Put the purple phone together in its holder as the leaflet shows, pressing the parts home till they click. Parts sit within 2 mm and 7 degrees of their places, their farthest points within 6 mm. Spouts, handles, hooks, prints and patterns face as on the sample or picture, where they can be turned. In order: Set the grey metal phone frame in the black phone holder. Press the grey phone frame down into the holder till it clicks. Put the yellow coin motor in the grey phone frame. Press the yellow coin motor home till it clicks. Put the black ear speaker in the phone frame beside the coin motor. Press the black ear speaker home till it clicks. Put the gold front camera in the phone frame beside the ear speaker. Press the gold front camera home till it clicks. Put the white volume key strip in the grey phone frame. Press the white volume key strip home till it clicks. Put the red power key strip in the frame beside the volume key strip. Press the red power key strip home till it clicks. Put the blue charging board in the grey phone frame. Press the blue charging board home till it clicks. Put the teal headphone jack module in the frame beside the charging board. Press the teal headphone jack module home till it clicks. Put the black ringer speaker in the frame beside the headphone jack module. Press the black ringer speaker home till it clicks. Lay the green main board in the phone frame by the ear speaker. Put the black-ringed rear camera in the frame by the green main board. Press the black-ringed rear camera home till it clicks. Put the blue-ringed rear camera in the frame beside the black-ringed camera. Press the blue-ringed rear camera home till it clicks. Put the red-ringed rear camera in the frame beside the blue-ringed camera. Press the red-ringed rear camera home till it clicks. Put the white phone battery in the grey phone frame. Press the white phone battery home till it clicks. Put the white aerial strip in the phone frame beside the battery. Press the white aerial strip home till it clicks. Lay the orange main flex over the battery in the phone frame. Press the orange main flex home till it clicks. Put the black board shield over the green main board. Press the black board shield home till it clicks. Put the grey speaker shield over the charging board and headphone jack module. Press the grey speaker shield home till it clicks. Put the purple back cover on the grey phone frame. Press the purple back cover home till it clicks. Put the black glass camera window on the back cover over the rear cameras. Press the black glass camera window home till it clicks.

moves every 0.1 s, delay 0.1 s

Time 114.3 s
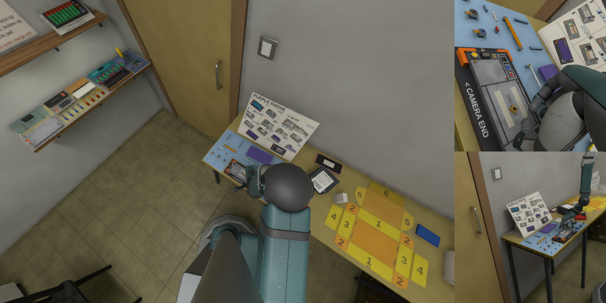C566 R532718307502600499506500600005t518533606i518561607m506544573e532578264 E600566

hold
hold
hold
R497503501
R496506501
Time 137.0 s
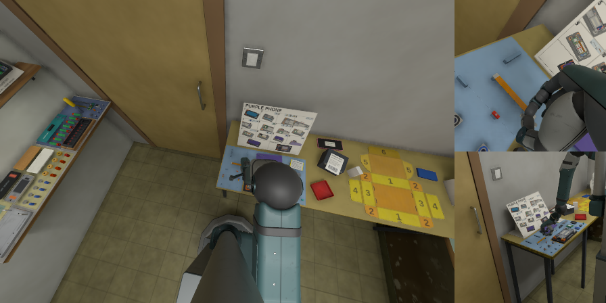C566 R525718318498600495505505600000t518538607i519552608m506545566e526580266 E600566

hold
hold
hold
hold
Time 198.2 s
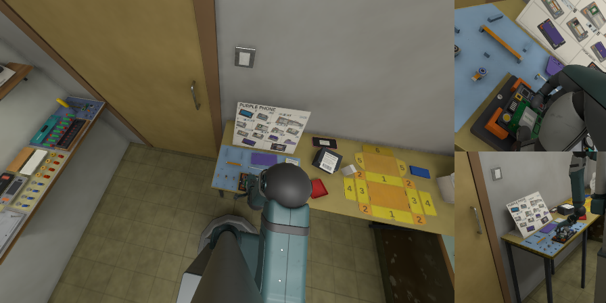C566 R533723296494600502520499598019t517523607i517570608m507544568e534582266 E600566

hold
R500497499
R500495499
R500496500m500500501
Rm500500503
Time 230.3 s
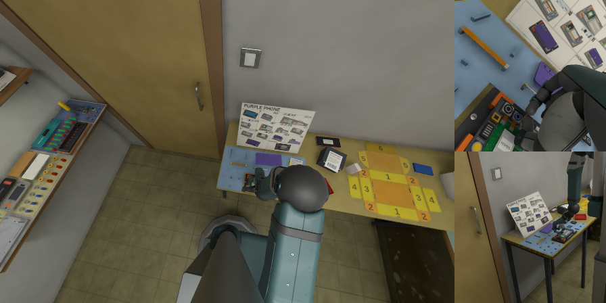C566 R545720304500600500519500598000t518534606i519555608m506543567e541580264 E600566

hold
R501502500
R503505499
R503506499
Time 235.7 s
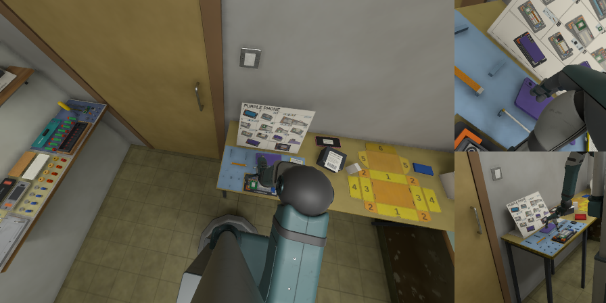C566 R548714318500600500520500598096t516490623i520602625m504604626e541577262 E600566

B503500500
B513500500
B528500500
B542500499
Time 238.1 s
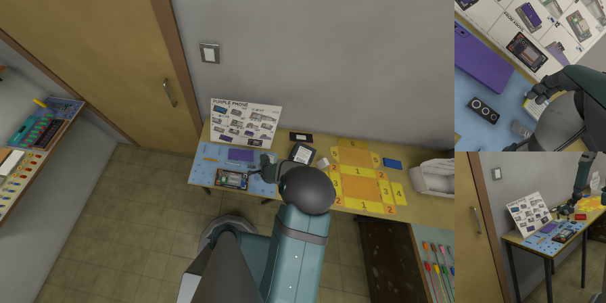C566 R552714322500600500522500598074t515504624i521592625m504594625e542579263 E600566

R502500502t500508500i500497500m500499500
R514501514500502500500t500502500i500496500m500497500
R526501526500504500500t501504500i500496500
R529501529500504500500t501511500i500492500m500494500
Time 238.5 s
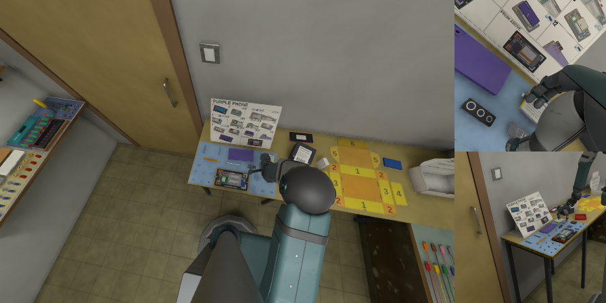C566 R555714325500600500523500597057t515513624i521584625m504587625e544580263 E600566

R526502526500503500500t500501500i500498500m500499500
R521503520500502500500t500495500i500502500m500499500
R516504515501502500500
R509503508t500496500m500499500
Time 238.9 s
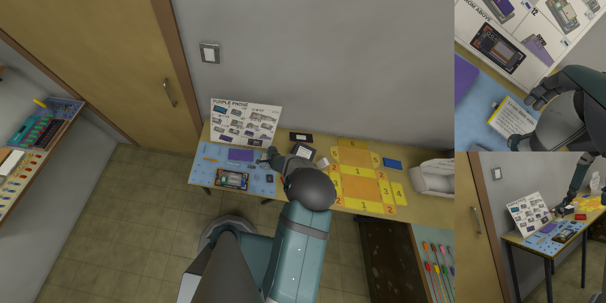C566 R565715336500600499528501596050t515516624i521580625m504583625e548586264 E600566

hold
hold
hold
R499504499
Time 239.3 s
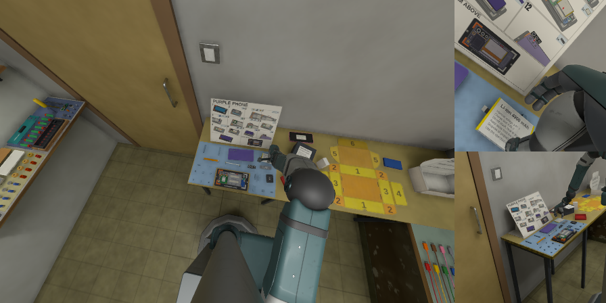C566 R568716338500600500529500596055t515512624i521582625m504582625e549588265 E600566

R497507499
R496510499
R497511499
R498509499
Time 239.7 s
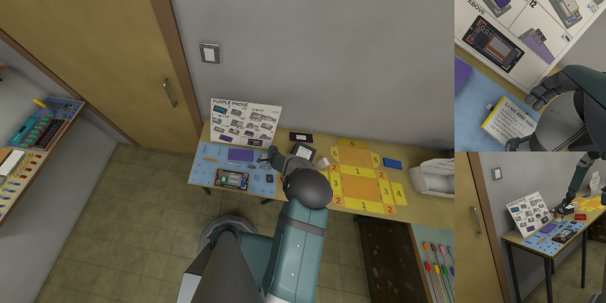C566 R567718338500600500529500596055t515512624i521582625m504582625e549590265 E600566

R499505500
R500502500
hold
hold
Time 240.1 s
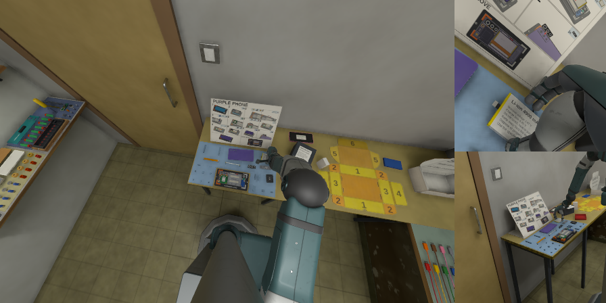C566 R566721338500600500529500596055t515512624i521582625m504582625e549593266 E600566

Rt500505500i500495500m500495500
hold
Rt500505500i500495500m500495500
Rt500499500i500495500m500495500
Ri500495500m500495500
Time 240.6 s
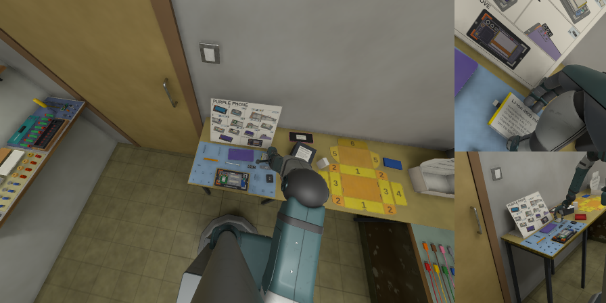C566 R566721338500600500529500596047t515515624i521577625m504578625e549593266 E600566

Ri500495500m500495500
Ri500495500m500495500
Ri500495500m500495500
Ri500495500m500499500
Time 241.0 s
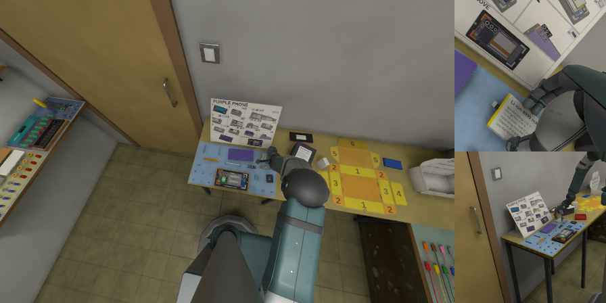C566 R566721338500600501529499596044t515514624i521572625m504574626e549593266 E600566

Ri500494500
Rt500506500i500497499m500498499
Rt500511499i500494498m500496499
R499501499t501514498i500492497m500495498
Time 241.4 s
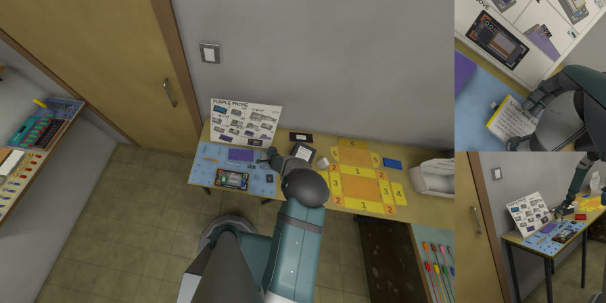C566 R566721338500600501529499596041t515515624i521569626m504572626e549593266 E600566

R499498499
R499495498
R499488492m500495499
R498483485
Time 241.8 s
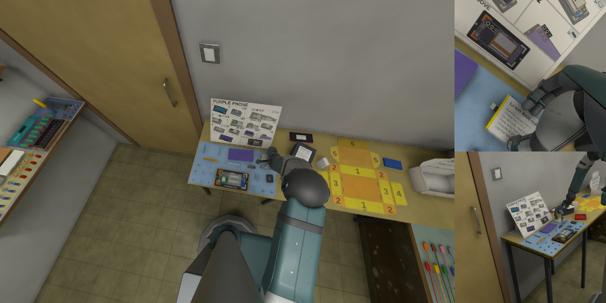C566 R566720337500600500529500596040t515516624i521569625m504572625e549592265 E600566

R496484475
R494487469
R494492470
R496495475499500500500
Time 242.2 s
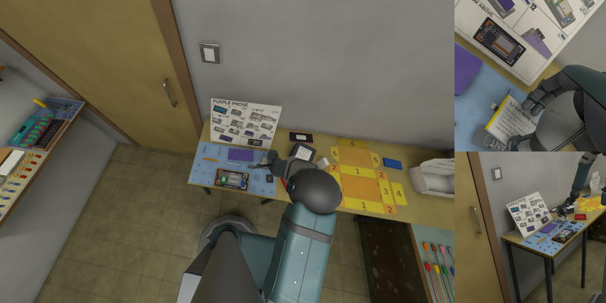C566 R564714328501600501529499596040t515516624i521569625m504572625e548582262 E600566

R498498485
hold
hold
hold
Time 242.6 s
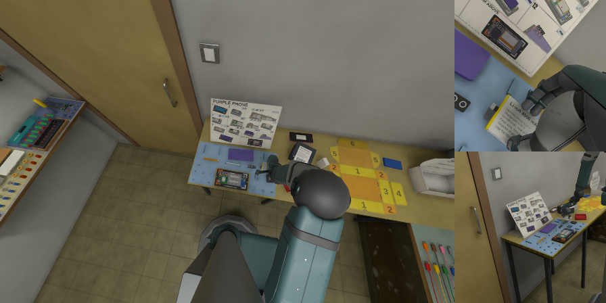C566 R563713321501600500529500596040t515516624i521569625m504572625e548578261 E600566

B499500500
B491500500
B476500500
B460500500
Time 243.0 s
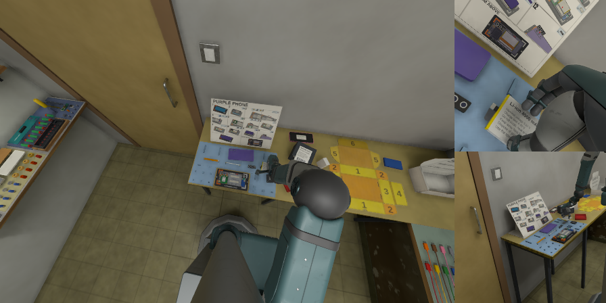C566 R563713321500600500529500596040t515516624i521569625m504572625e547578261 E600566

B450500501
B448500501
B452500501
B462500500
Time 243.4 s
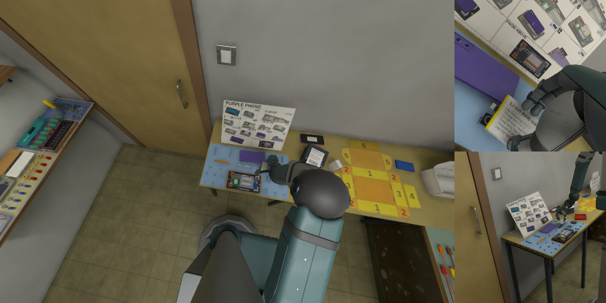C566 R564713321501600500529500596040t515516624i521569625m504572625e549578261 E600566

B477500500
hold
hold
hold
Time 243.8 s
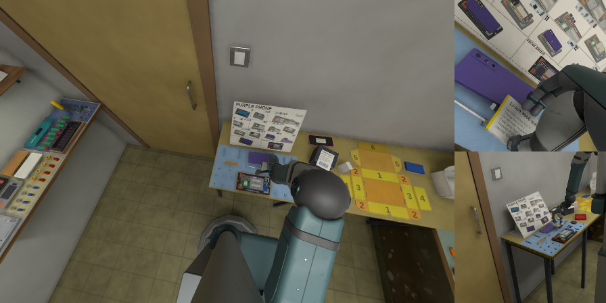C566 R564713321501600500529500596040t515516624i521569625m504572625e550578261 E600566

hold
hold
hold
hold
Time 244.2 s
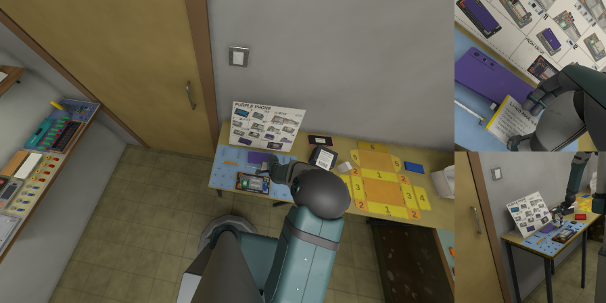C566 R564713321501600500529500596040t515516624i521569625m504572625e549578261 E600566

R492500490500499500500
R482500480500497500500
R474500471500496500500
R471501467499495500500
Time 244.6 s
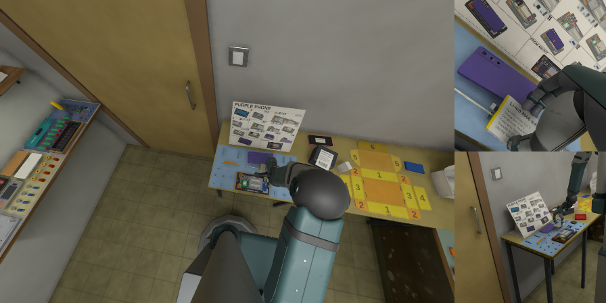C566 R560713317501600500528500596040t515516624i521569625m504572625e547577261 E600566

R472502468499495500500
R475503472500496500500
R479504478500496500500
R484505483499497500500
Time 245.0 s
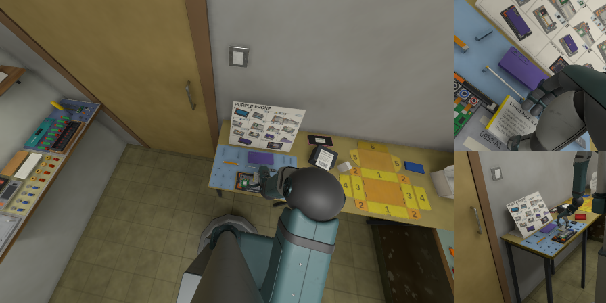C566 R549714303501600500521500598040t515516624i521569625m504572625e542574261 E600566

R491503491
hold
R499500500
hold
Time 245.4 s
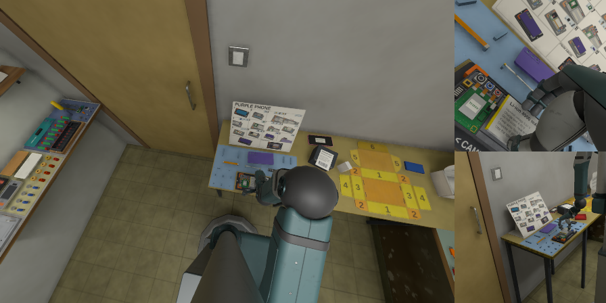C566 R544715299501600499518501598040t515516624i521569625m504572625e540574261 E600566

hold
R500503500500500500500
R499505501
R499506501
R500505500
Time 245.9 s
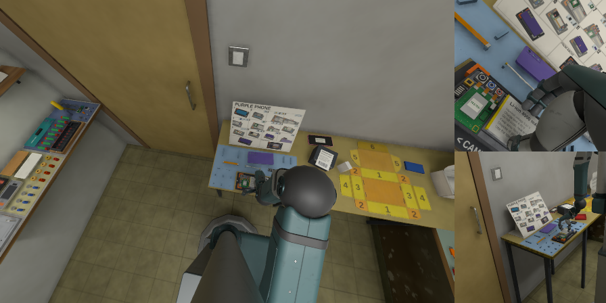C566 R544716299501600499518501598040t515516624i521569625m504572625e540576262 E600566

Rt501510499i499496499m500498499
Rt501505500i500503500m500503500
Rt501501500i500508500m500506500
Ri500509500m500506500
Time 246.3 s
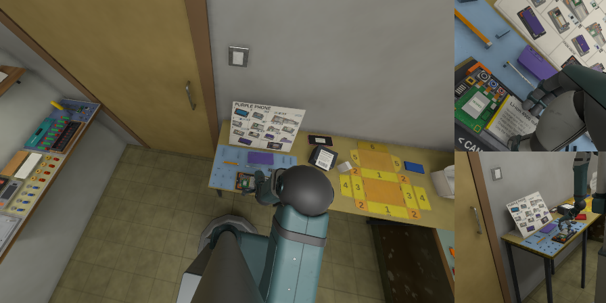C566 R544718299501600499518501598040t515516624i521570625m504572625e540577262 E600566

Rt500499500
Rm500501500
Ri500500501
hold
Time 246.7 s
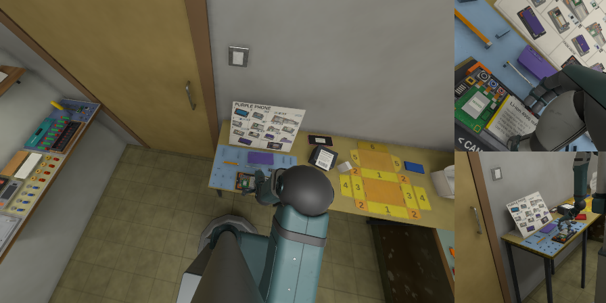C566 R544717299501600499518501598048t515515624i521578625m504578625e540577262 E600566

R500498500i500499500
R500496501
R502494507503500500500
R505495513505501499500
R506499515505501499500
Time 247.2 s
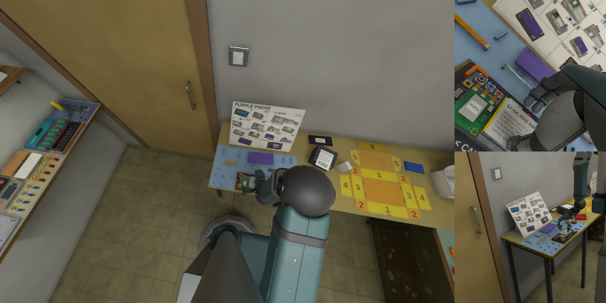C566 R544716301501600500518499598047t515515624i521577625m504578625e540576262 E600566

R505503513504501499500
R502507507503501500500
R500509501
R500509498
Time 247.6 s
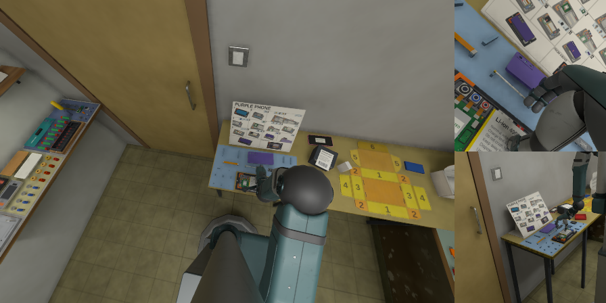C566 R546717306502600507520493598048t515515624i521577625m504578625e541579263 E600566

R500511498t501501500
R500511499
hold
hold
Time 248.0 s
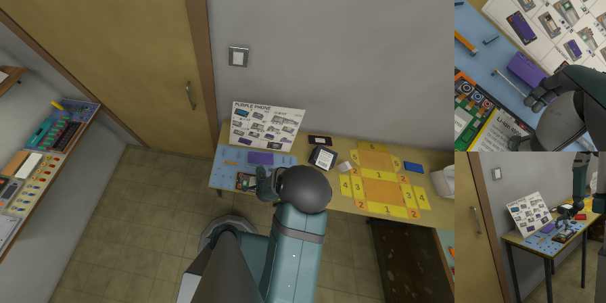C566 R546717306502600505520494598046t514516624i521577625m504578625e541579264 E600566

R502502504500500500500t502500501
R503493509498500501500
R503489515498501501500t502501501
R503490516498501501500t500501500
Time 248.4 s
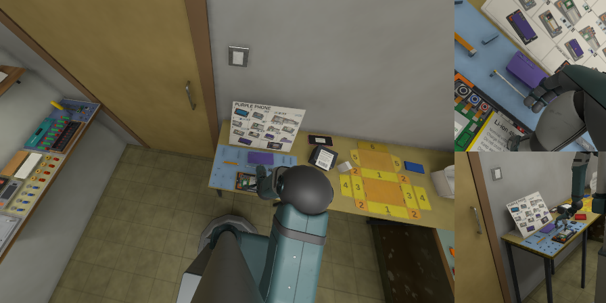C566 R547716307501600503520497598047t515516624i521577625m504578625e541577262 E600566

R502494511498500501500t499500500
R501498505499500500500
hold
hold
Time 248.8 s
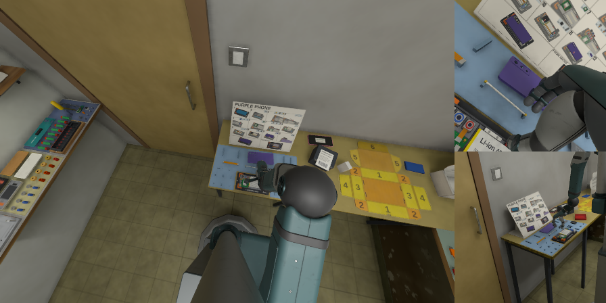C566 R547714312500600500521500598046t515516625i521577625m504578625e541576262 E600566

hold
Rt500497500i499504501m500495498
Rt500488501i498514502m501480487
Rt500479500i496522500m501472472
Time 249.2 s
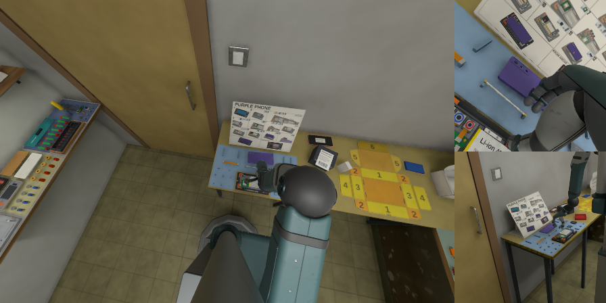C566 R547714312500600500521500598047t515516625i521578626m504577625e541576262 E600566

Rt500476498i495522497m502474459
Rm501487465
Rt500491498m501495483
Rm501498493
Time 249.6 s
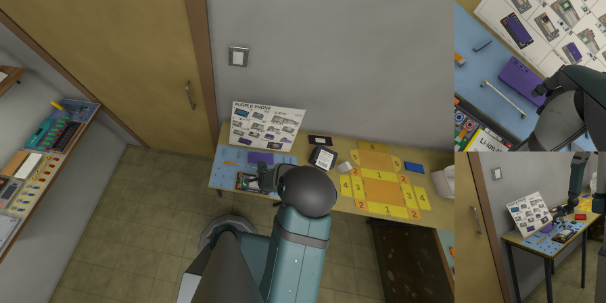C566 R547714312500600500521500598068t515491624i516604624m506545583e541576262 E600566

Rm500499496
hold
R501500503t500515501i500485501
R502501510t500517500i500483499
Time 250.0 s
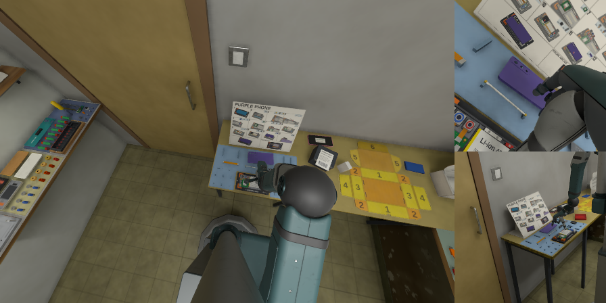C566 R547714312500600500521500598071t515488623i515605624m506543575e541576262 E600566

R502502512t500515497i500486495
R501501507t500510491i500486482
Rt501512484i501489485
Rt501510486i501490490
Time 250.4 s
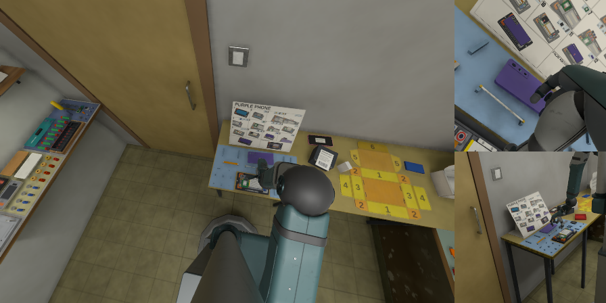C566 R548714316500600500521500598041t515507620i515583618m506543574e541577262 E600566

Rt501511491i502490498
Rt501510497i502488500
Rt501512499i501489500 B492500500
Ri501495500 B477500500
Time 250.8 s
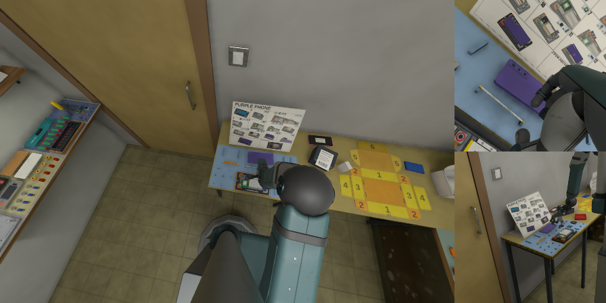C566 R548714316500600500521500598020t517521607i517568608m506543574e541577262 E600566

Ri500496500 B462500500
Rt500504500i500499499 B456500500
R499500500t499496500i500496499 B459500500
Rt500498500i500499500 B471500500
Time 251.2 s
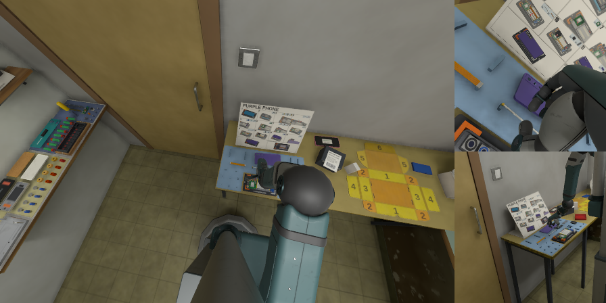C566 R548714316500600500521500598007t517530606i518562608m506543574e542577262 E600566

Rt500499500i500499500
Rt501504499i501497499m500501498
Rt500501500i500499500m500501500
Rt500503499i500497499m500500499
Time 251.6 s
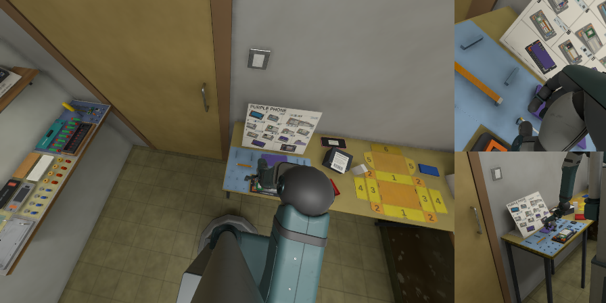C566 R548714316500600500521500598007t517529606i518561608m506543573e541577262 E600566

Rt500502500i499502500m500500501
Rm500500501
hold
hold
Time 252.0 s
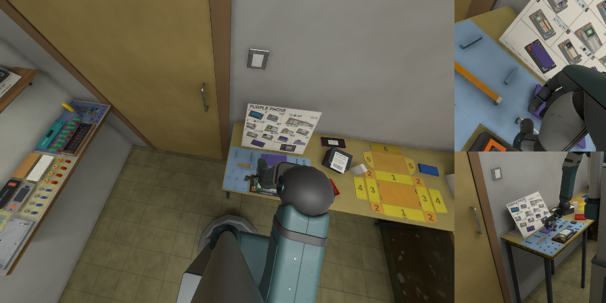C566 R548714316500600500521500598004t517532606i518560607m506543573e541577262 E600566

hold
R511503502501502499500
R524506505503504499500
R531509507503505499500
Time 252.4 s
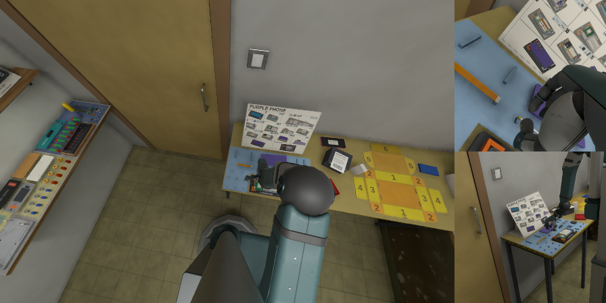C566 R550715316500600501522499598005t517532606i518561607m506544574e542578263 E600566

R531510507503505499500
R526511505503504499500
R520511504503503499500
R511507501
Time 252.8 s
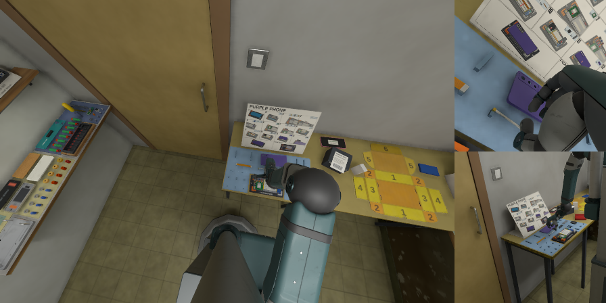C566 R562719319502600505529495596005t517532606i518561607m506544574e549584263 E600566

R504502500
hold
hold
R498503499
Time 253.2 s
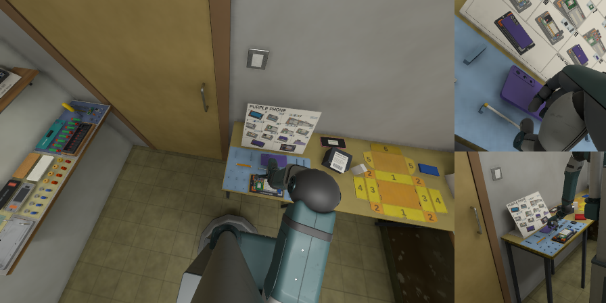C566 R565721320503600506530493595005t517532606i518561607m506544574e550586263 E600566

R496507499
R496510499
R497511500
R498509500
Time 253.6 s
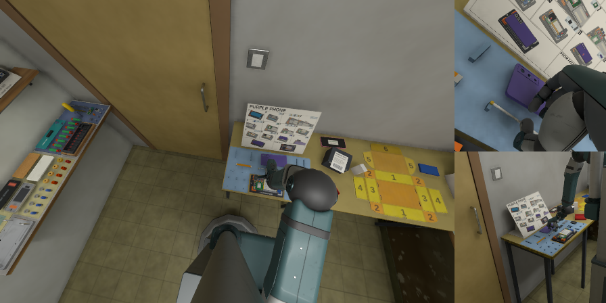C566 R564723320503600506530493595005t517532606i518561607m506544574e550588264 E600566

R499505500
hold
R500501499
Rt500505500i500496500
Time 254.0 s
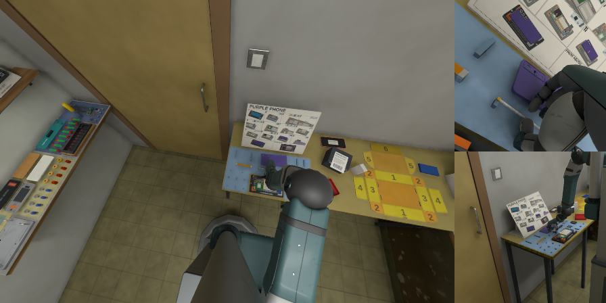C566 R563726320502600506530493595005t517532606i518561607m506544574e550591265 E600566

hold
R500500500i500495500
Ri500495500
Ri500495500
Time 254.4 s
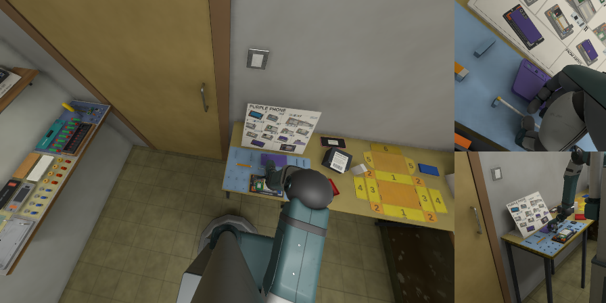C566 R563726320502600506530493595000t517537606i518558608m506544574e550591265 E600566

Rt500501500i501495500
Rt500502501
Rt500503501i500497500
Rt500504500
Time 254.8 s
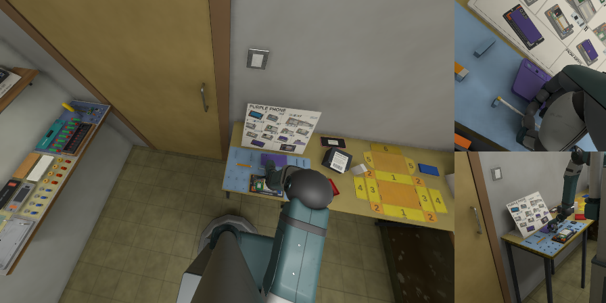C566 R563726320502600506530493595000t517538606i519552608m506543574e550591265 E600566

R500497500t500500499i500499499
R500494499t501501498i501498498m500500499
R499489495t501502498i501497498m500500498
R498485489m500500497
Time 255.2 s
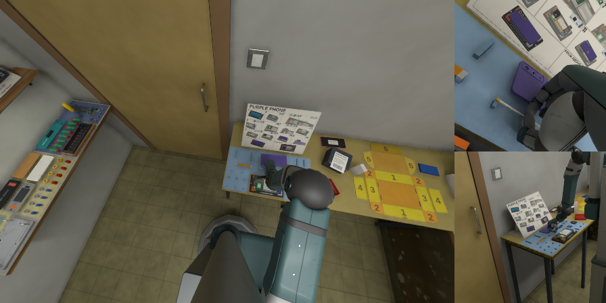C566 R563725319502600506530493595000t517539607i519552608m506543574e550590265 E600566

R496484481t500502499
R495486475i500498499
R496490475500500499500m500500499
R497495479
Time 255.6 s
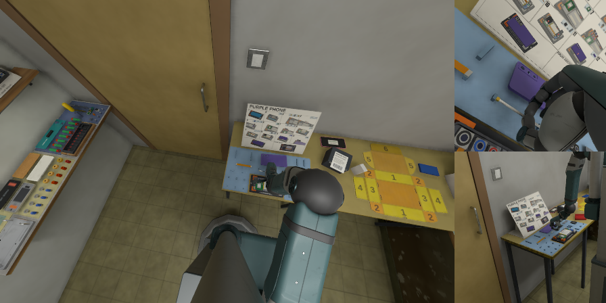C566 R562719312503600507530493595000t518539607i520552608m506544571e550582262 E600566

R498498488
hold
hold
hold
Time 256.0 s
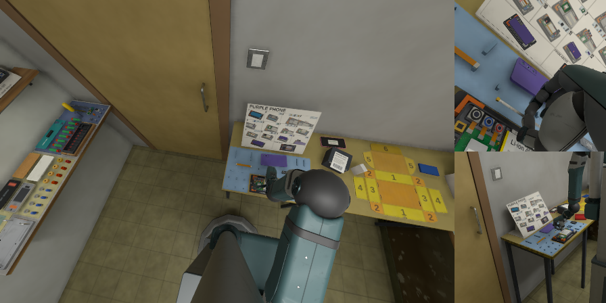C566 R561717306504600507530493595000t517539607i519552608m506544570e550580261 E600566

B505500500
B517500500
B532500500
B541500500
